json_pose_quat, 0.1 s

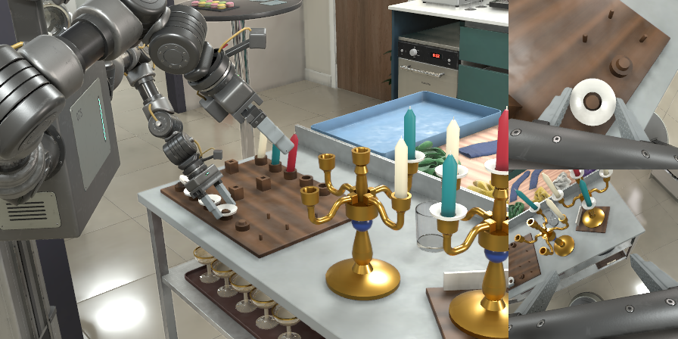R 497 -277 525, 55 30 -78, 39 -92 -8, 110. L 327 454 41, 55 -25 -80, -42 -91 0, 65. Camera 542 -1300 889, -6 92 -39, 100 4 -7
{"right": {"position": [0.497, -0.277, 0.525], "rotation": [0.102, -0.927, -0.176, -0.316], "gripper": 0.110}, "left": {"position": [0.327, 0.454, 0.041], "rotation": [0.067, 0.926, -0.204, 0.311], "gripper": 0.065}}

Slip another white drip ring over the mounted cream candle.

{"left": {"position": [0.327, 0.454, 0.046], "gripper": 0.062}}
